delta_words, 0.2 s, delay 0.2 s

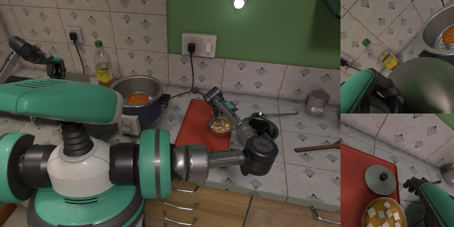R 214 797 936, 0 100 1, 67 -1 75, 96, tips 15 -33 111, 22 126 110, 4 126 112, -13 127 108, -30 122 88. L -490 578 958, -3 100 2, -39 1 -92, 15, tips 15 -28 124, 21 -58 124, 4 -59 125, -12 -56 121, -27 -57 110. Base. Camera 879, -1 63 78, 100 2 0

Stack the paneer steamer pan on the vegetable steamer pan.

R down 27t500500500i500500500m500500500r500500500l500500500 L up 1 close 15t496487496i500500500m501512494r500506497l500499500 B500500500
